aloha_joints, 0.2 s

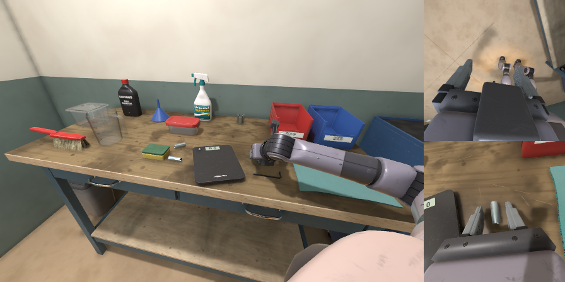R joints 22 75 -25 117 -150 75 72, 484 -485 926, 63 -42 -65, -57 -82 -2, 48. L joints 117 53 -102 80 -76 102 -153, 484 369 1061, 0 0 -100, 0 -100 0, 94. Torso joints 340. Camera 135 -48 1290, 74 -46 -49, -53 -85 0
[2.042, 0.928, -1.785, 1.396, -1.322, 1.783, -2.677, 1.00, 0.382, 1.305, -0.441, 2.041, -2.617, 1.308, 1.262, 0.51, 0.340]

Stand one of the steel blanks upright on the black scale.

[2.042, 0.928, -1.785, 1.396, -1.323, 1.783, -2.677, 1.00, 0.372, 1.299, -0.446, 2.037, -2.631, 1.298, 1.270, 0.09, 0.340]
